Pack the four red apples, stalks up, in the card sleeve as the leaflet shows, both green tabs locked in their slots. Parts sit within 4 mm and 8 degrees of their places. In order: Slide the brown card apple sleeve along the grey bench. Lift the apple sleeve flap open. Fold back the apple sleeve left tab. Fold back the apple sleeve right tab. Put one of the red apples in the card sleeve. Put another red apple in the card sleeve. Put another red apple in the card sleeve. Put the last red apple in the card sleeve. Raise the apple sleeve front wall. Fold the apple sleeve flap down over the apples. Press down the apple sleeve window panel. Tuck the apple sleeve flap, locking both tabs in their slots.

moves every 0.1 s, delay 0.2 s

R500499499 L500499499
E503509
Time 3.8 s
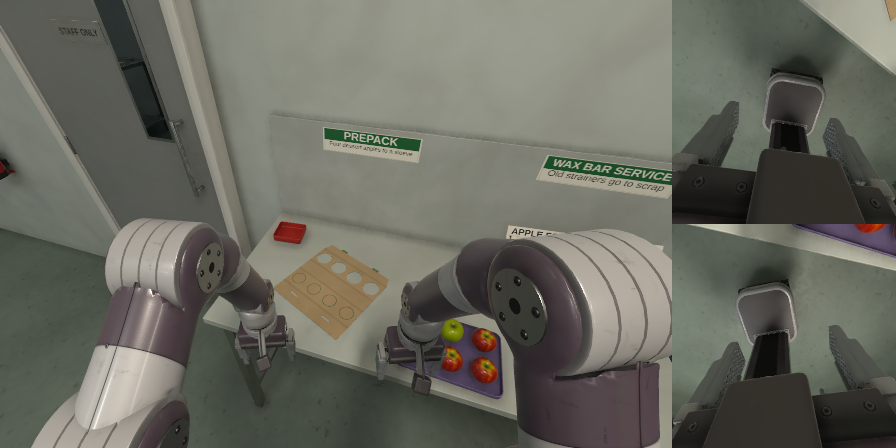C540 R537659323500600500600500508094e544545282 L462677338499600499600501507094e459560304 E496539

E508530
E514551
E516557
E512542
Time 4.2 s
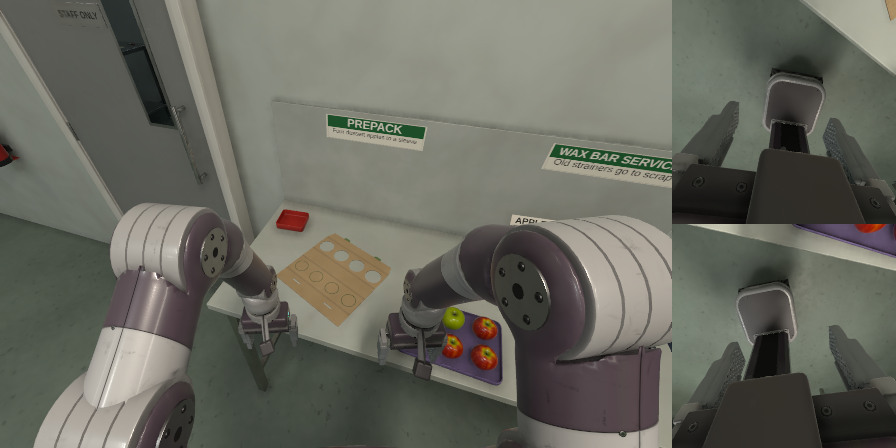C545 R540657323500600500600500505094e546543282 L465675340499600499600501504094e461558306 E498545

hold
hold
hold
hold
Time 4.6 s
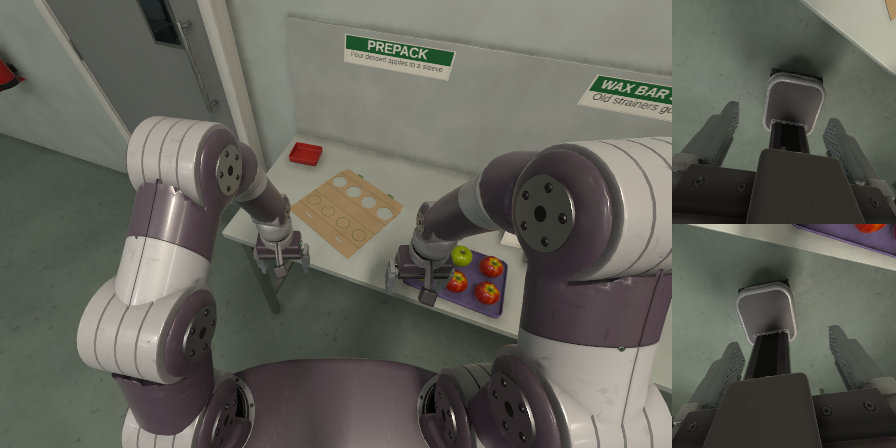C554 R544654323500600500600500501094e548540282 L470672344499600499600501500094e465555309 E500553

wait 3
B505503495
B513508486
B524514476
B533519467
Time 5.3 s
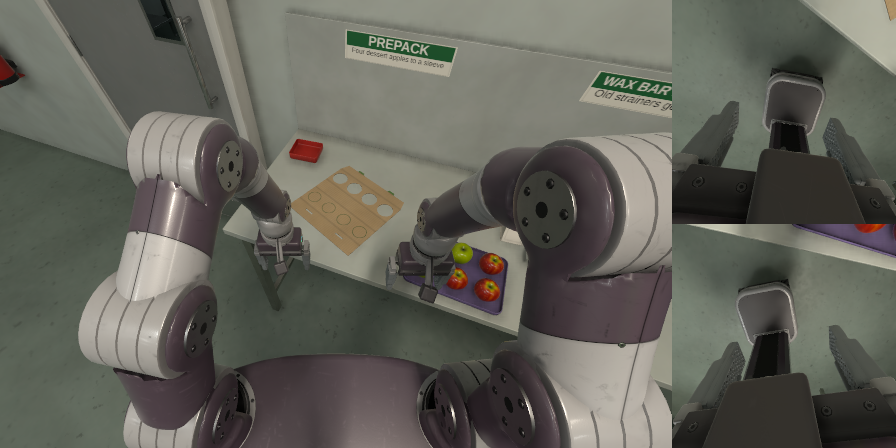C554 R544654323499600501600501501094e547540284 L470672344499600500600501500094e464555312 E500553

B541523459
B548526452
B553528447
B557530443
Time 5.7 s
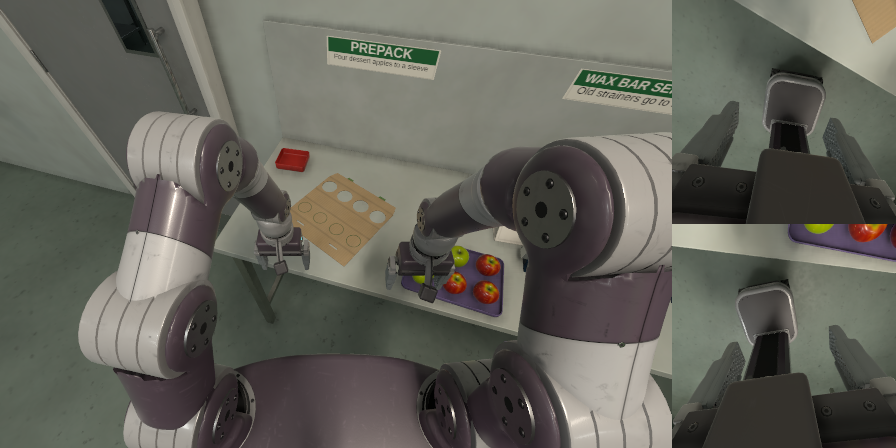C554 R544654323500600501600500501094e547540284 L470672344499600499600501500094e464555313 E500553

B560532440
B560532441
B558530443
B555529446
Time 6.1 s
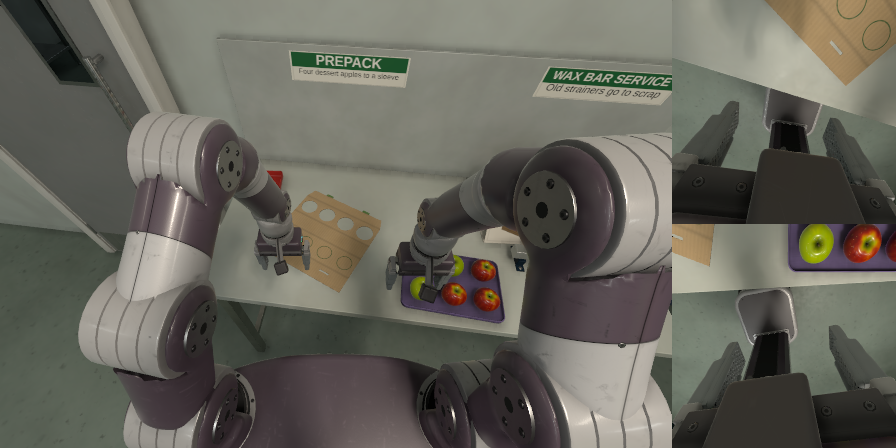C554 R544654323500600500600500501094e547540284 L470672344499600499600501500094e464555313 E500553

B548526451
B542523457
B535519464
B526515473
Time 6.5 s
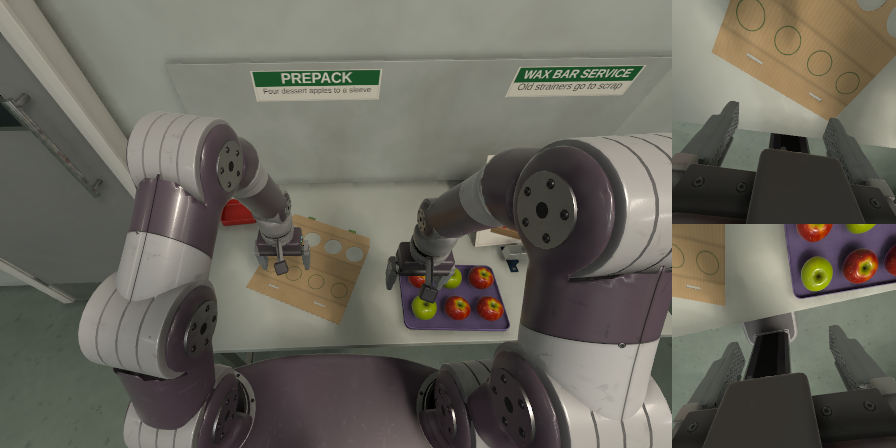C554 R544654322500600500600500501094e548540282 L470673343499600499600501500094e465555310 E500553

B517510483
hold
hold
hold
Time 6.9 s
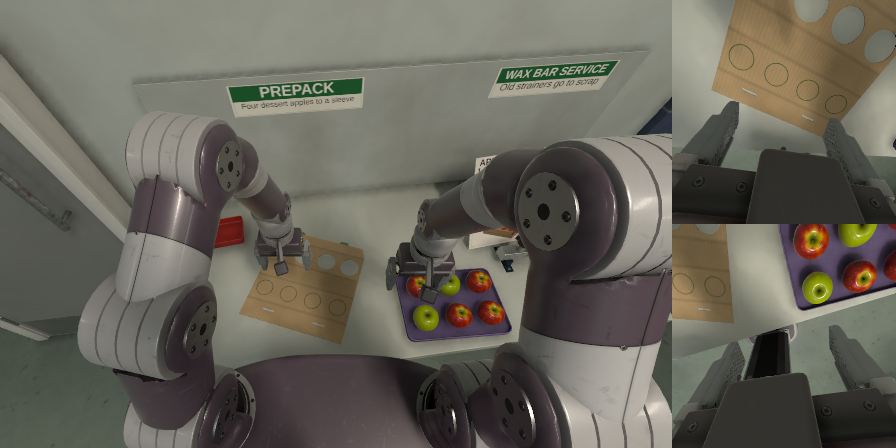C554 R544654322500600500600500501094e549540280 L470673343499600499600500500094e465554307 E500553

hold
hold
hold
hold
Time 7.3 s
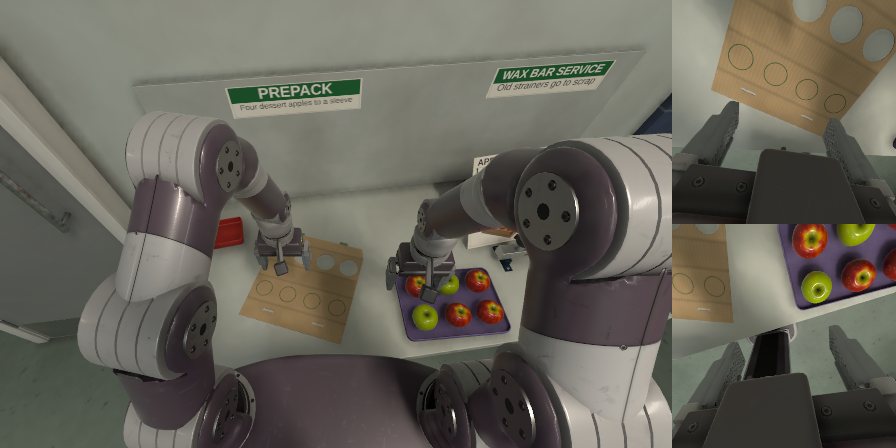C554 R544654323500600501600500501094e547540283 L470672344499600499600501500094e464555310 E500553

hold
hold
hold
hold
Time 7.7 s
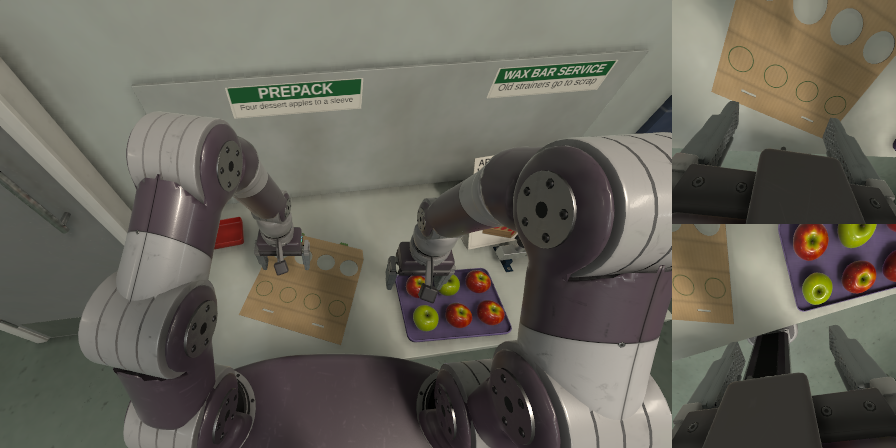C554 R544654323500600500600500501094e548540282 L470672343499600499600501500094e465555309 E500553

R483509507502493502460 L498505509500510500486
R467518514504486503460 L496511519500521500500
R459522517505483503463 L495514523500525500500
R458521517505483504500 L495514523500525500500
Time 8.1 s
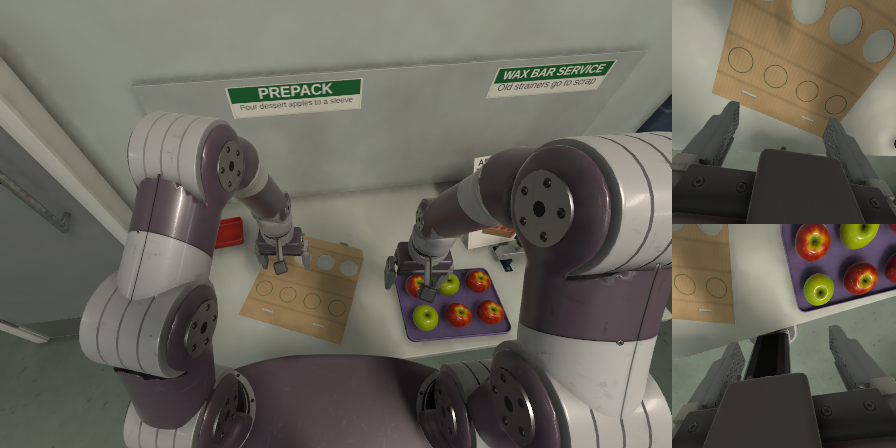C554 R539656325498600502600502507070e545542287 L469674346499600499599501490080e464558313 E500553

R459521516505483505500 L495513522501524500500
R460521515506482505500 L496512521501525499500
R459521515506482505500 L496512521501525500500
R459520516506483505500 L496513522501524500500
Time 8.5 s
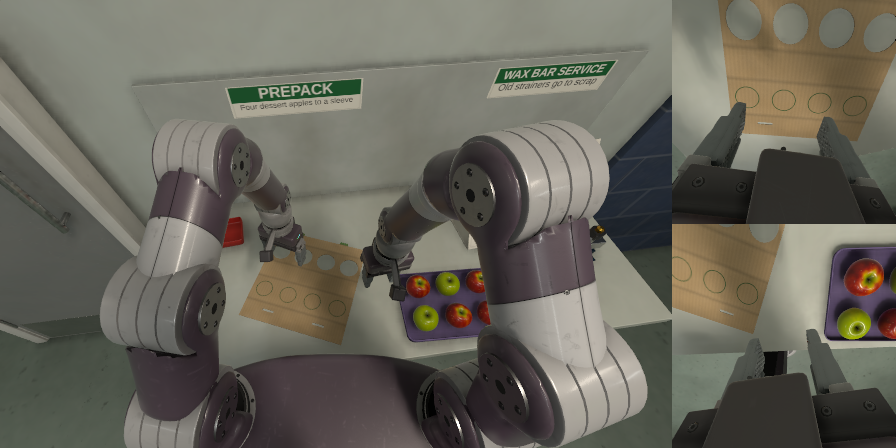C554 R522666332492599507595505532048e537549296 L467680356499600499589500454080e463565319 E500553

R459521517506483505500 L496513523500525500500
R458521517506483505500 L496513523500525500500
R459520516505483505500 L496513522501524500500
R459520515505482504500 L496513521501524500500
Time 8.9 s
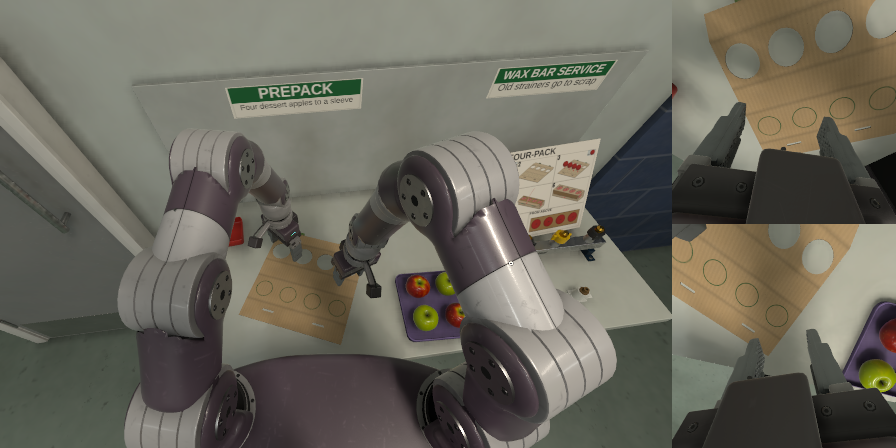C554 R505675339484598512583507555048e528560302 L466686366500600498566499425080e462574326 E500553

R459520515506482504500 L496512522501525500500
R458521516506483505500 L496513522501525500500
R459521516505483505500 L496513522501525499500
R459520516505483505500 L496512522501525499500
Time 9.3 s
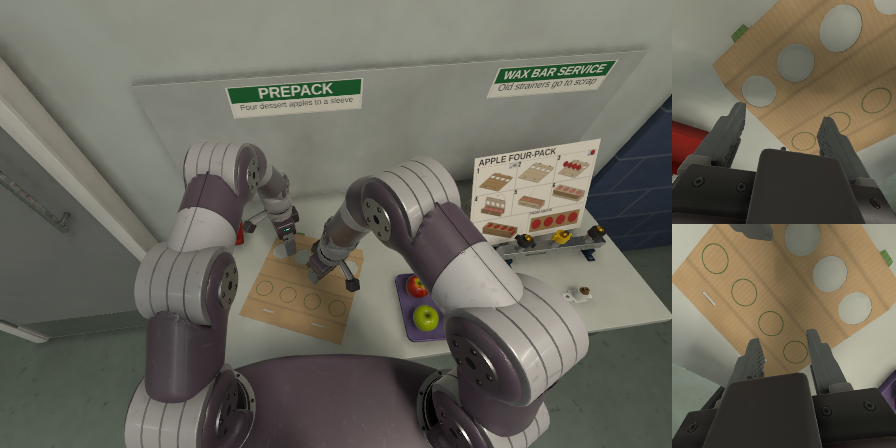C554 R488684346475596514566506575048e521573306 L464692376500600498535498406080e461583332 E500553

R459520516506483505500 L496512522501524500500
R459521515506482505500 L496513522501525500500
R459521515506482505500 L497513522501525500500
R462519514505484505500 L497512521501523500500
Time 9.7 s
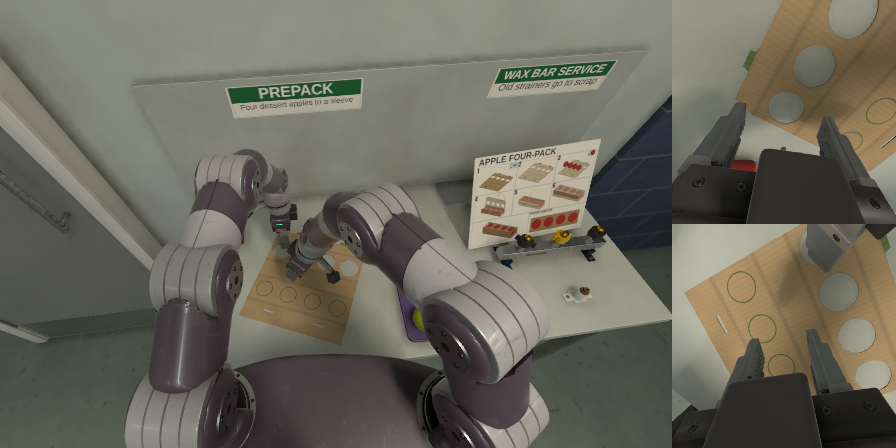C554 R470694353466593513545504589048e514588310 L462698385500600498499498400080e460594336 E500553

R476511508503490503500 L498507513501515500500
R491503503502496502500
hold
hold
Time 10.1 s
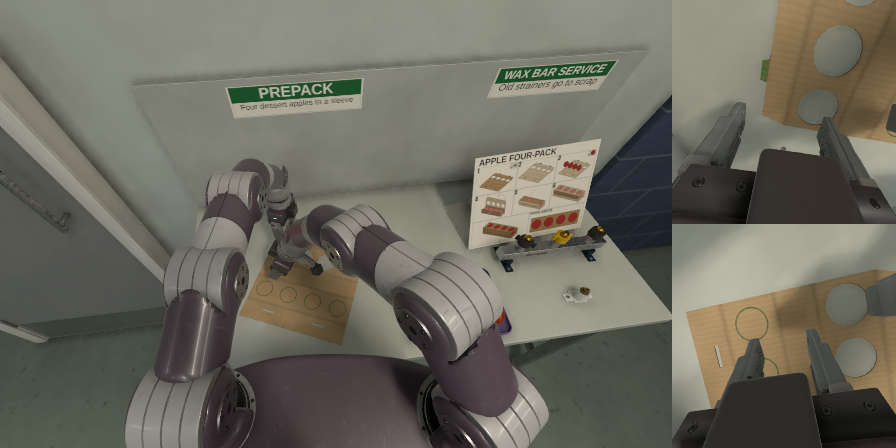C554 R458700357460591511528501596048e510598312 L460702392500600498472498404080e460602337 E500553

hold
hold
R500511498 L499512497
R499522495500499500500 L497523494500500501500
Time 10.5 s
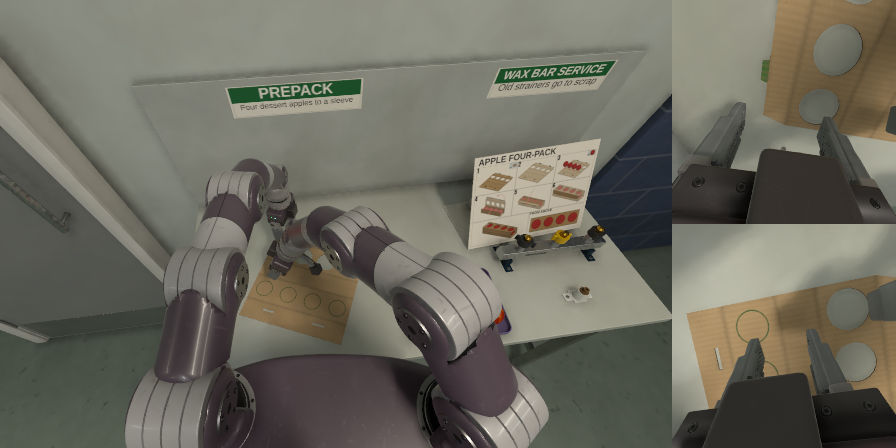C554 R457700358459591512527500596048e510598312 L460702392500600499472499404080e459602338 E500553

R500525495 L496526493
R500520496 L497521494
R501514497 L498515496
R500508498 L500509498
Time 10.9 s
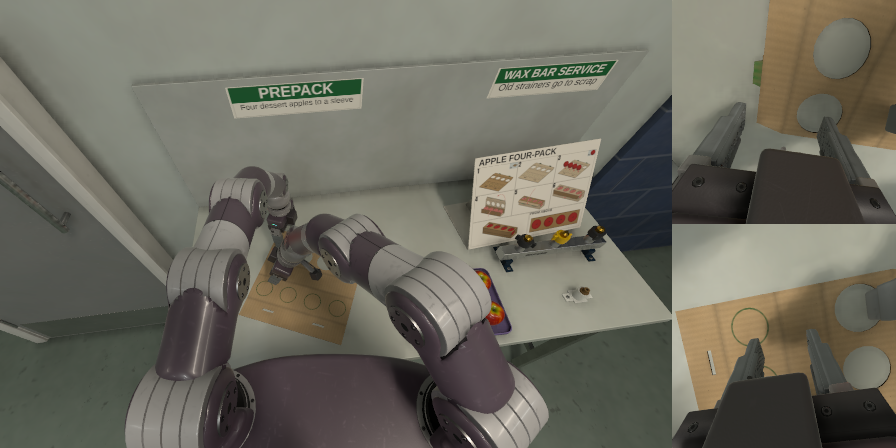C554 R457709356459591511527500596048e509606313 L459711390499600498472498404080e459609338 E500553

R501505499 L501506499
R501505499 L501504499
L501503499
hold
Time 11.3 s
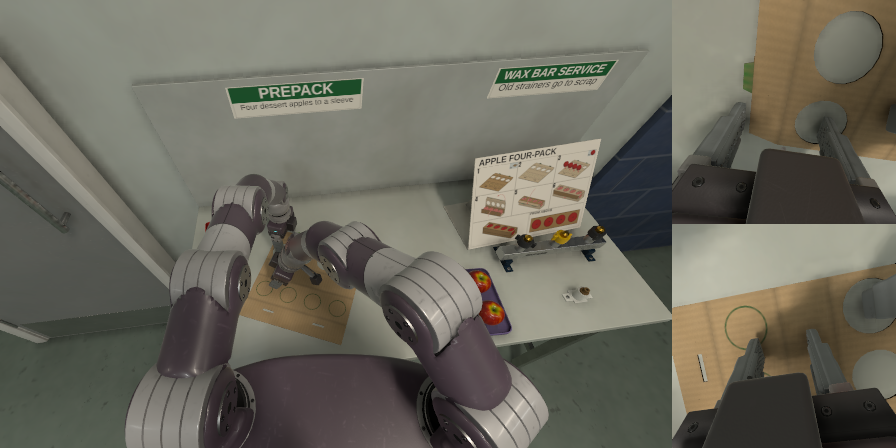C554 R457712356459591511527500596048e509609313 L459715390499600499472498404080e459612339 E500553

hold
L500502499
L500503499
hold
hold
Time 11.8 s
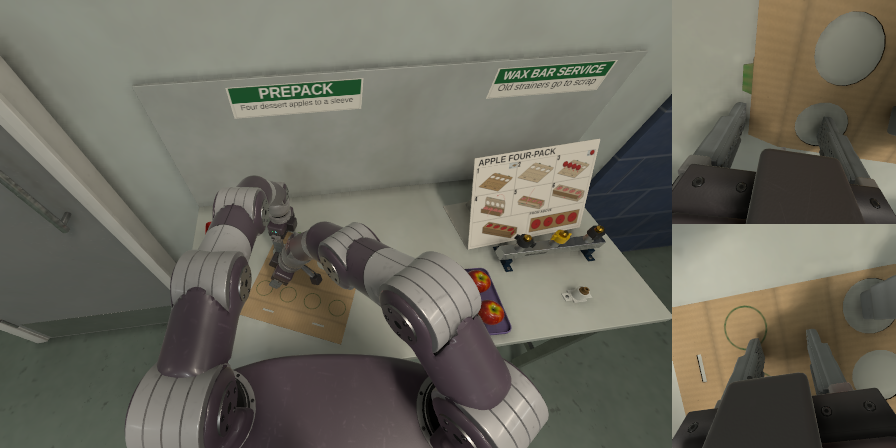C554 R457713357459590512527500596048e509609314 L458716391499600499472499404080e458612339 E500553

L500502497
L500501495
L499501494
L499500493
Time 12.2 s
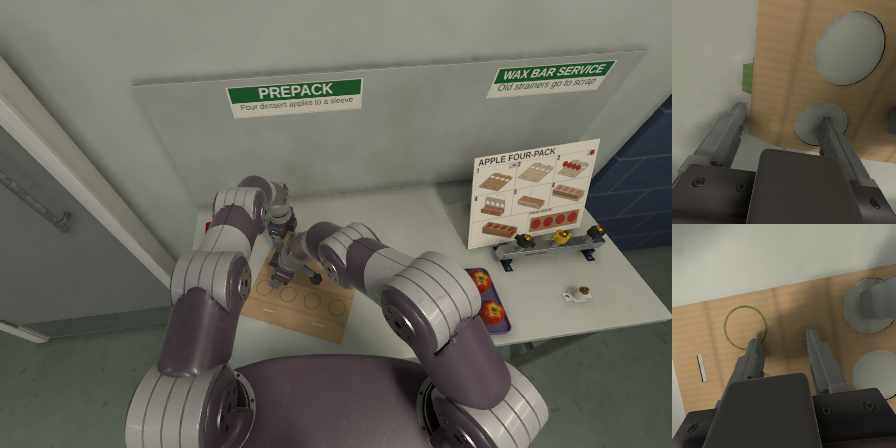C554 R457712357459590511527500596048e509609313 L458716390499600499472499404080e458612339 E500553

L499499494499499500500
L500497496
L500494496
L500490495
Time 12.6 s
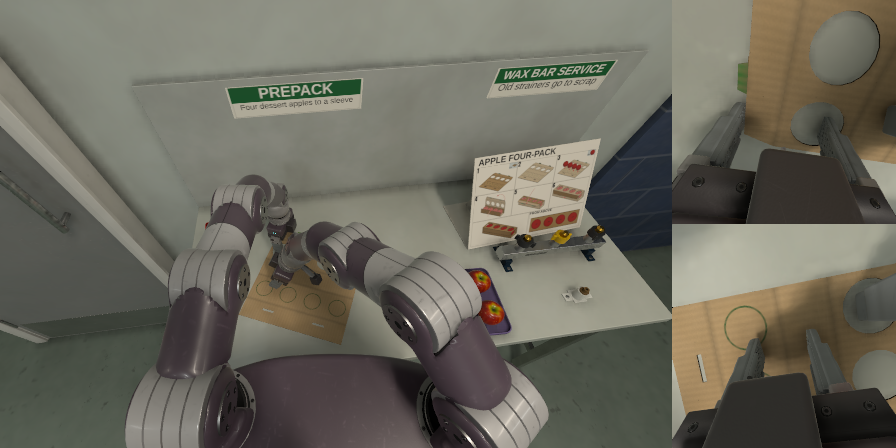C554 R457712356459590511527500596048e509609313 L458715389499600499473499404081e458610338 E500553

L499486494
L499482493
L498477490
L498478489
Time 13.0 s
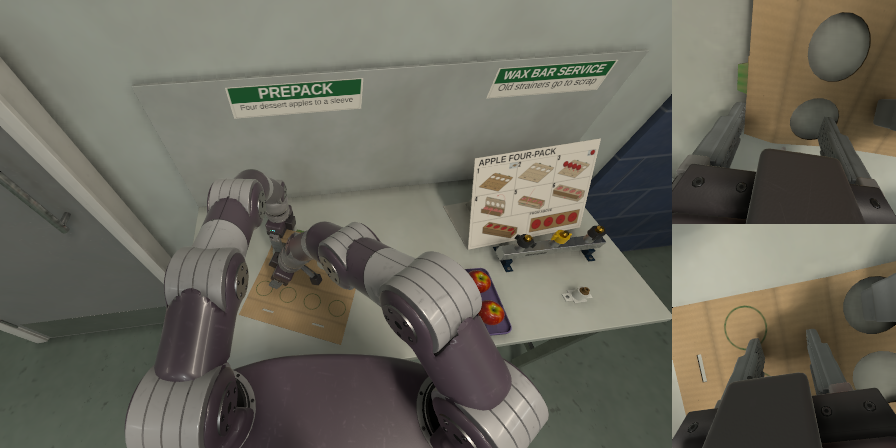C554 R456712356459590511526500596048e509609313 L458710388499600500473500404081e458604338 E500553

L500492496
L502510505
L503522508
L503525506
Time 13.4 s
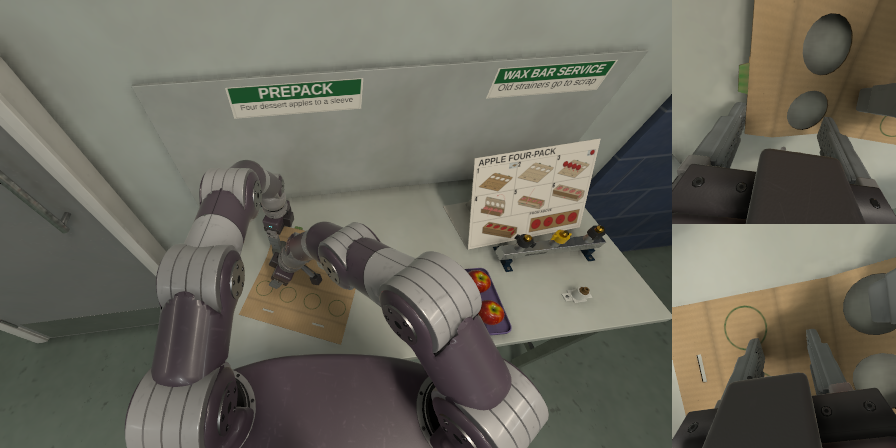C554 R457712357459590511527500596048e509609313 L458706388499600499473499404080e458602338 E500553

L502520502
L501512499
L500506496
L499501495
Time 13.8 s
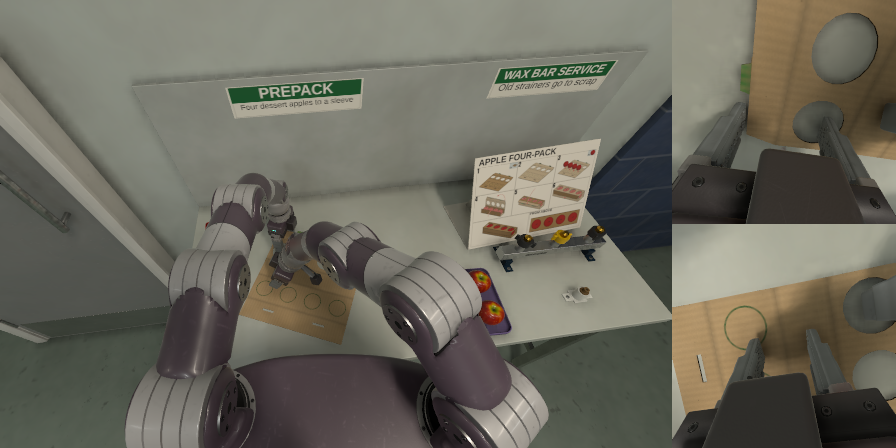C554 R457712356459590511527500596048e509609313 L459715389499600498473498404080e459611339 E500553

L499497496
L499494496
L499490495
L499486495
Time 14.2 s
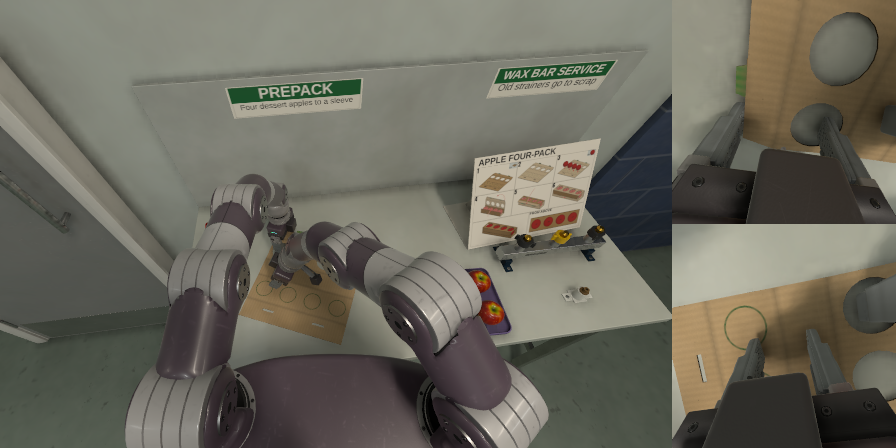C554 R456712356459590511526500596048e509609313 L458714389499600499473499404081e458609338 E500553

L498482493
L498478491
L497476488
L496477486
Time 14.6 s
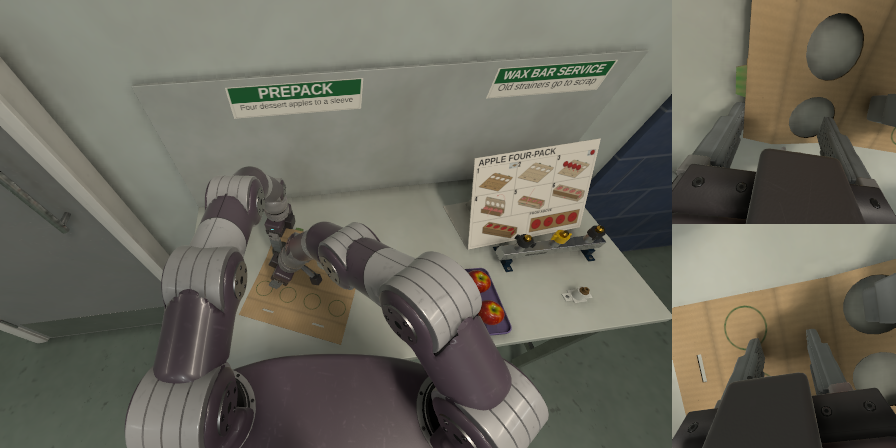C554 R456712356459590511526500596048e509609313 L458707387500600500473499404081e458601337 E500553

L496479484
L495480483499500499500
R501503499500500499500 L494482481497500493500
L493485480495500486500
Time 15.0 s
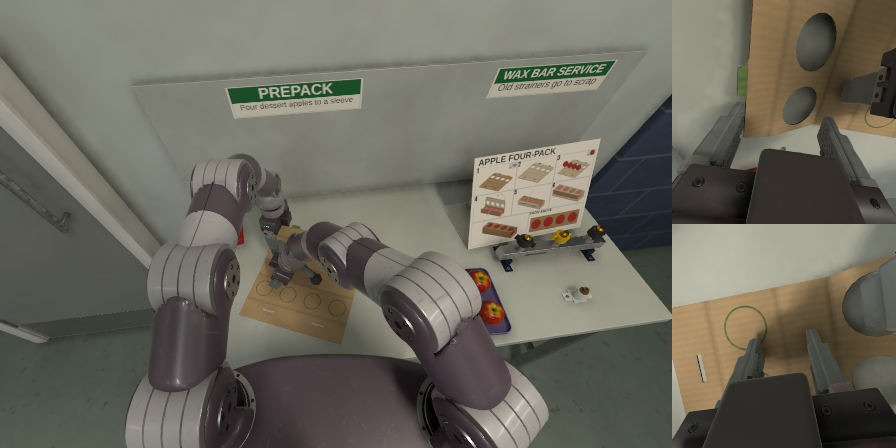C554 R456712357459590511526500596048e509609313 L456698382500600500473500404080e457589334 E500553

L494486481494500482500
L494487482494500481500
L495488484495500480500
L496490487495500481500
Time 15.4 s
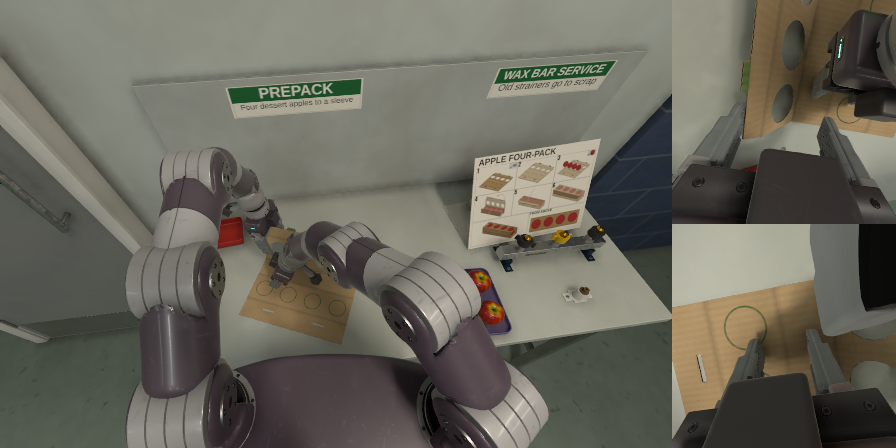C554 R457712357460591511526500596048e509609313 L454692374523597493473499404080e447585332 E500553

L498494492497500488500
hold
hold
hold
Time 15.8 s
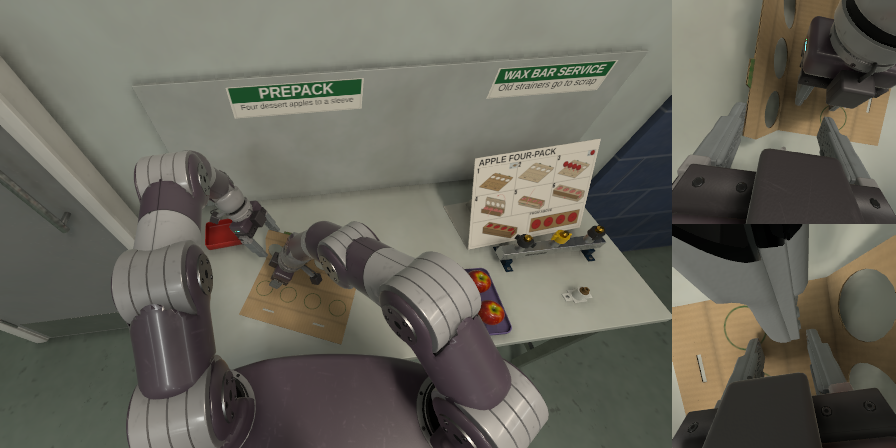C554 R457713357460591511526500596048e509609313 L453689371540591489473501404080e441586331 E500553

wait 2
L500499499
hold
L501499498
hold
L501499499
hold
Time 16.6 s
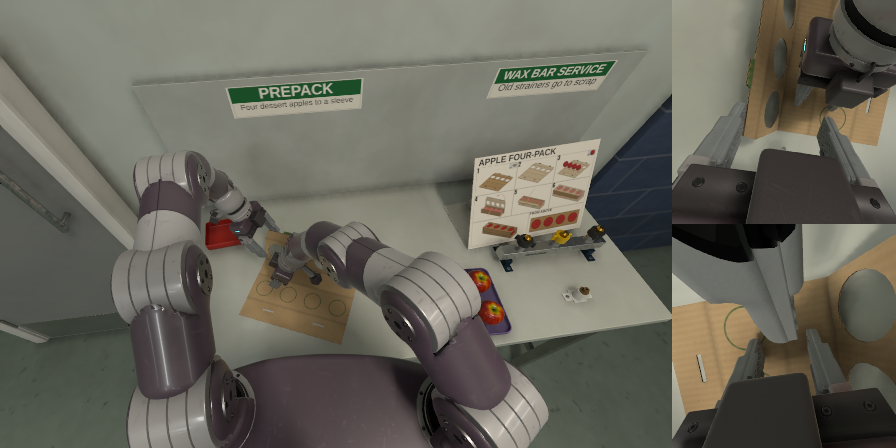C554 R457712357460591511526500596048e509609313 L453689370540591489473500404080e440586331 E500553

L501499500499500500460
L501499500499500500460
L500499499500500500460
L500500498500500500463
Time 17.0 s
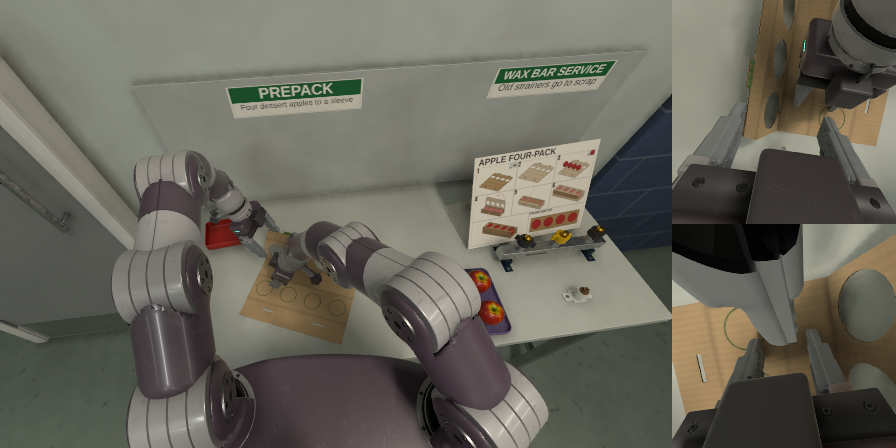C554 R457712357460591511526500596048e509609313 L453689371540591488473500404050e441586331 E500553

hold
hold
hold
hold
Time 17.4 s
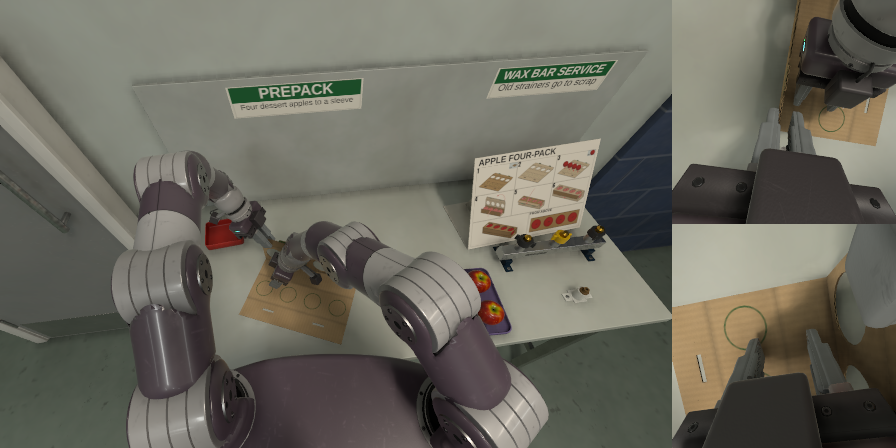C554 R457712357460591511526500596048e509609313 L453689370540591488473500404013e440586331 E500553

L501499499500500500497
hold
L501499500500500500497
hold
L501499499500500500497
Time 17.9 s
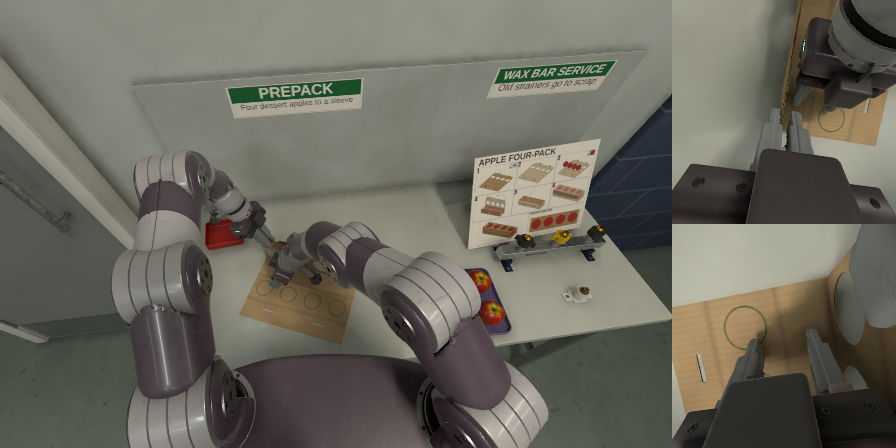C554 R457712357460591511526500596048e509609313 L453689371540591488473500404005e440586331 E500553

hold
R501501498 L500499498
R501496496 L500499497500499500500
R501488489500498500500 L499499492500498500500
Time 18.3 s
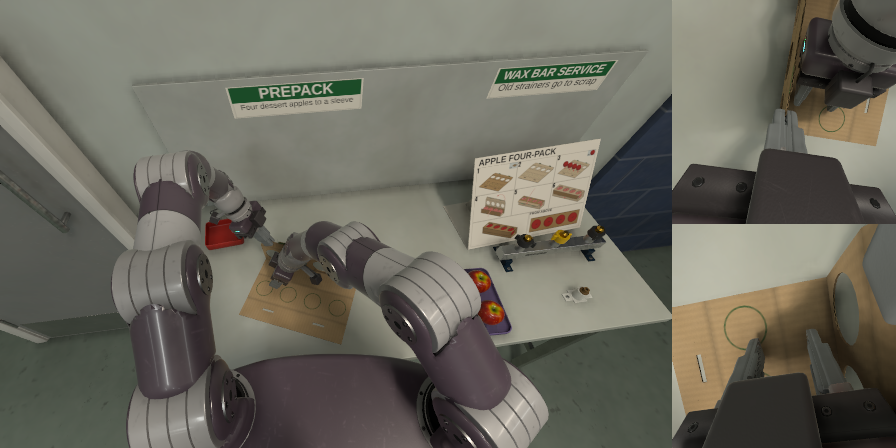C554 R457712356460591511526500596048e509609313 L453689370540591488473500404001e440586331 E500553

R499479481500496500500 L498499486500496500500
R500473471500494500500 L497499479500494500500
R501469463500492500500 L496499472500493500500
R502465460499491500500 L495500467500491500500
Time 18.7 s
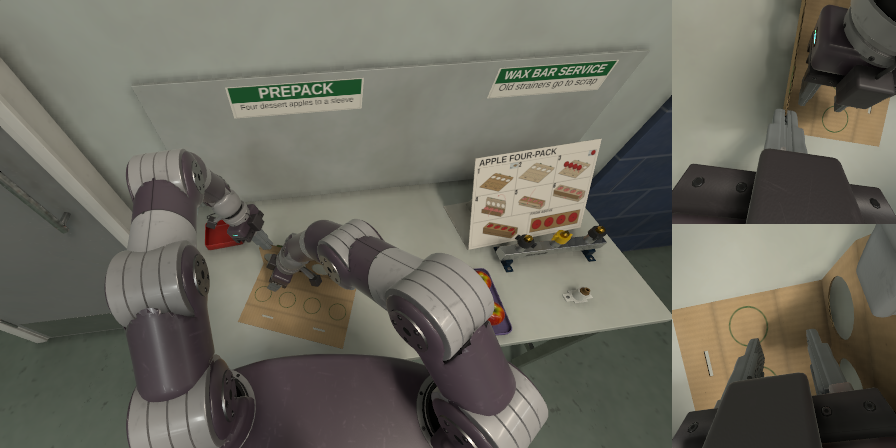C554 R457705349459591510522499598048e510601308 L452689365541591491478500402001e439582328 E500553

R503464461499490500500 L494500464500490501500
R504464464499490500500 L494500463500490501500
R505465467499489500500 L494500462500490500500
R505467472499489500500 L495501461499490500500
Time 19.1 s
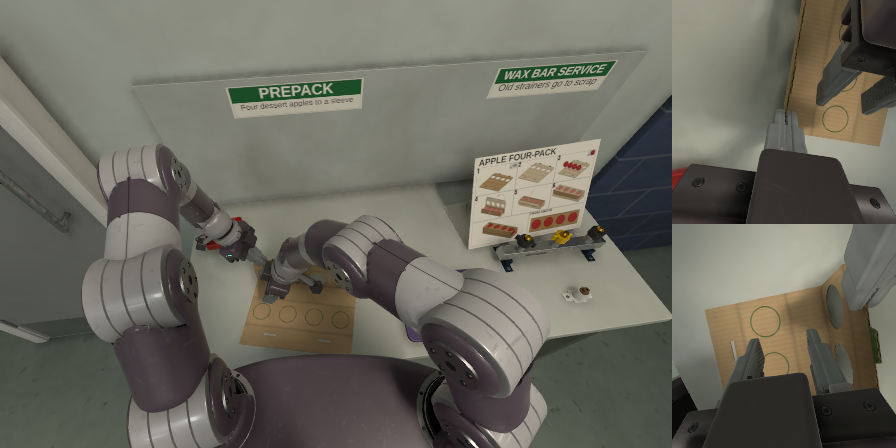C554 R457691334458591504508499600048e513586299 L449689351542591497492500400001e436575322 E500553

R504473478499489500500e505487492 L496502461499491500500e490490487
R502481485499490500500 L496502464499491500500
R501490493500491500500 L497502467499492500500
R499498499500493500500 L498502473499494501500
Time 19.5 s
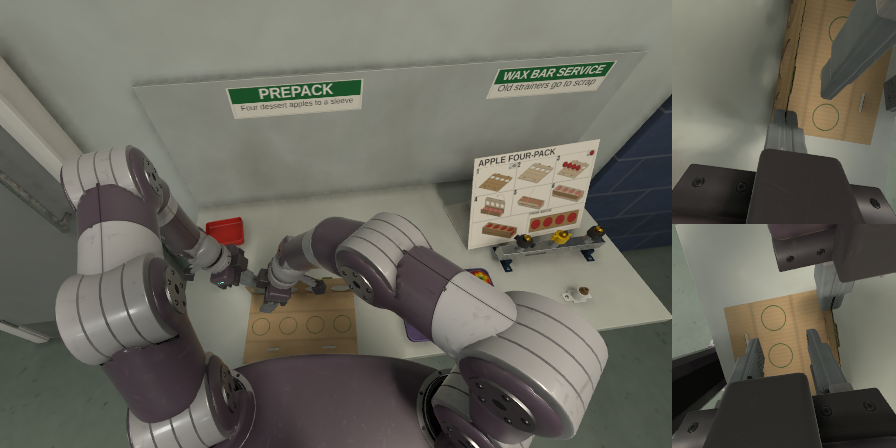C554 R458680325458591497493500600048e517578293 L447690336542591503507501400001e431572315 E500553

R498502504500495500500e494501509 L499502480499496500500e499501486
R499503505 L500503489499498500500e499503492
hold
R500499500500500500500 L501501499
